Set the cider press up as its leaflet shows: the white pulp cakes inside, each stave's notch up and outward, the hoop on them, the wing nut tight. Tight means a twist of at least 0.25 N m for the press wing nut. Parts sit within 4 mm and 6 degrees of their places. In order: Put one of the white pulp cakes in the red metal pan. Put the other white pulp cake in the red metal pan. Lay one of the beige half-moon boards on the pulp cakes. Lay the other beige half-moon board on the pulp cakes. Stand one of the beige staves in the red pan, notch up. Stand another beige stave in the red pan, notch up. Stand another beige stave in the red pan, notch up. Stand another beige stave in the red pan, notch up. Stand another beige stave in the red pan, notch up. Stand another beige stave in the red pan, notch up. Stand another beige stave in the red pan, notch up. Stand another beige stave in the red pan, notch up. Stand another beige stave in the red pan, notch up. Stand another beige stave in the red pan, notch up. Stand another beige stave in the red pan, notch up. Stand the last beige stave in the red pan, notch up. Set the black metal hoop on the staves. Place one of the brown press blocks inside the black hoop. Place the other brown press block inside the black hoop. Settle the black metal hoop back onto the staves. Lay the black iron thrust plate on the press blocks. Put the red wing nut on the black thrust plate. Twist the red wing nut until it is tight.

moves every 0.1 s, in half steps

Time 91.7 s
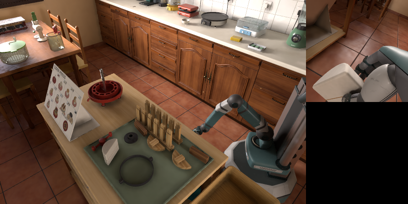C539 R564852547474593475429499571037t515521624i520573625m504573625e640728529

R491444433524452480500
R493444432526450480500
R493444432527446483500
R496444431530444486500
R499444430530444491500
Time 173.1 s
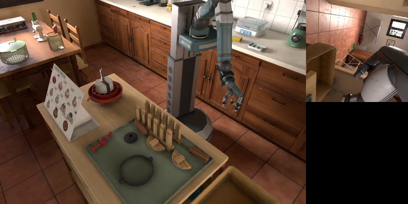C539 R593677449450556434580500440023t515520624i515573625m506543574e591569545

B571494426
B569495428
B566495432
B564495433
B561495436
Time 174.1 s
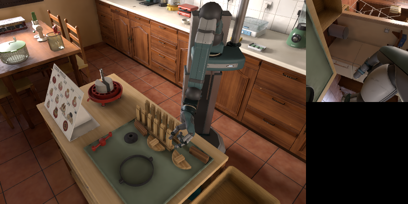C539 R518677399424556466541500409023t515520624i515573625m506543574e561569485

B533498468
B527498476
B521499482
R502498501 B515499488
B509499493
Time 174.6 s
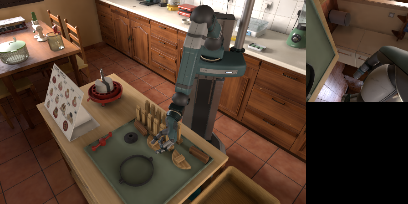C539 R500677393421556473532500405023t515520624i515573625m506543574e552569474

R502500501500500500500
hold
hold
hold
hold
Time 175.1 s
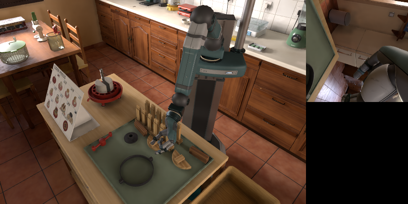C539 R500677392421556473532500405023t515520624i515573625m506543574e552569473

hold
hold
hold
hold
R513500505500498500500
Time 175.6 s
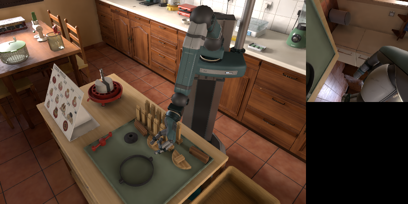C539 R499677393421556474532500405023t515520624i515573625m506543574e551569473

R531500510500496500500
R562502519500492500500
R589510529500488500500
R593536533500486500500
R585566531500488500500
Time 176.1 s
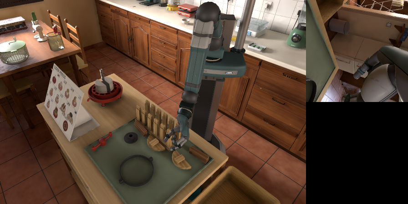C539 R517680399424556467540500408023t515520624i515573625m506543574e557567472

R567596526500490500500
R551608523500492500500
R536588517500494500500
R524558510
R512528507500498500500
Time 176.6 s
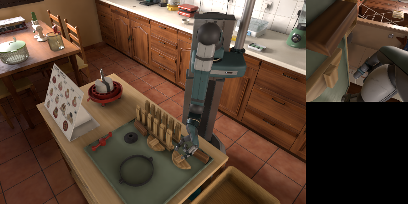C539 R530703404426556462546500411023t515520624i515573625m506543574e558583461

hold
R501500498
R501500498
hold
hold
R500514500
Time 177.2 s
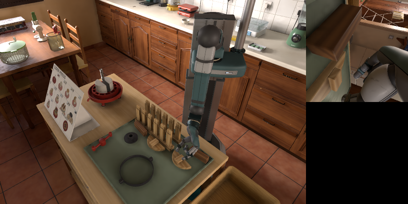C539 R530705404426556462546500411023t515520624i515573625m506543574e558585460

R499530502
R499538502
R500536500
R500522500
hold
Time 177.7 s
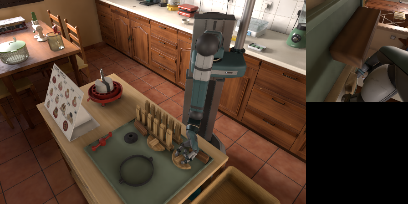C539 R530713404426556462546500411023t515520624i515573625m506543574e557592457

R500500500
Rt500506500i500495500
hold
Ri500495500
Rt500504500i500495500
Rt500504500i500495500
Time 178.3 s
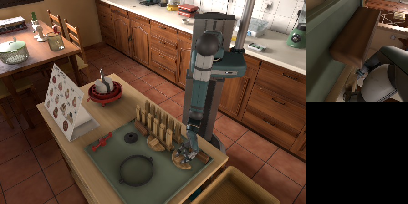C539 R530713404426556462546500411014t515526624i515567626m506543574e557592457

Rt500504500i500495500
Rt500501499i500497499
Rt500505499i501494498m500500498
Rt500507498i501492497m500500497
Rt500508498i501493498m500500497
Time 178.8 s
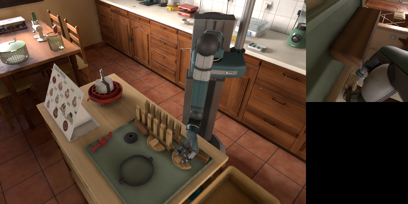C539 R530713404426556462546500411012t515527624i516564625m506544573e557592457

Rm500500497
Rm500500497
Rm500500497
R500498500m500500497
R500490500
